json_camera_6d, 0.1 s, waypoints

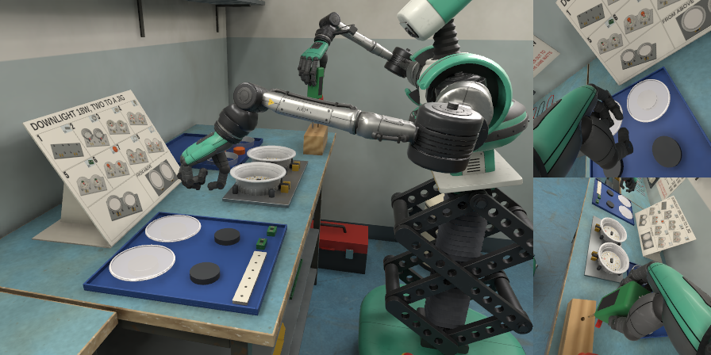R 174 -337 1408, 0 93 36, -60 29 -75, 35, tips 15 21 124, 21 71 125, 4 72 125, -12 68 122, -28 68 109. L -128 30 821, 0 93 36, 100 2 -5, 5, tips 17 -33 106, 18 -61 108, 7 -44 74, -10 -40 66, -21 -39 60. Base. Camera 1229, 0 -93 -36
{"right": {"position": [0.174, -0.337, 1.408], "rotation": [0.802, 0.210, -0.559, -0.597, 0.289, -0.749], "gripper": 0.035, "thumb": [0.015, 0.021, 0.124], "index": [0.021, 0.071, 0.125], "middle": [0.004, 0.072, 0.125], "ring": [-0.012, 0.068, 0.122], "little": [-0.028, 0.068, 0.109]}, "left": {"position": [-0.128, 0.030, 0.821], "rotation": [0.053, -0.358, 0.932, 0.999, 0.017, -0.050], "gripper": 0.005, "thumb": [0.017, -0.033, 0.106], "index": [0.018, -0.061, 0.108], "middle": [0.007, -0.044, 0.074], "ring": [-0.010, -0.040, 0.066], "little": [-0.021, -0.039, 0.060]}, "base": [0.000, 0.000, 0.000]}

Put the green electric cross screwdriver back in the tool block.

{"right": {"position": [0.183, -0.332, 1.411], "rotation": [0.794, 0.212, -0.569, -0.607, 0.297, -0.737], "gripper": 0.019, "thumb": [0.016, 0.066, 0.104], "index": [0.020, 0.045, 0.116], "middle": [0.005, 0.055, 0.119], "ring": [-0.012, 0.058, 0.120], "little": [-0.028, 0.068, 0.109]}, "left": {"position": [-0.127, 0.029, 0.821], "rotation": [0.059, -0.362, 0.930, 0.998, 0.021, -0.055], "gripper": 0.004, "thumb": [0.017, -0.032, 0.106], "index": [0.018, -0.061, 0.108], "middle": [0.007, -0.044, 0.074], "ring": [-0.010, -0.040, 0.065], "little": [-0.022, -0.039, 0.060]}, "base": [0.000, -0.001, -0.001]}
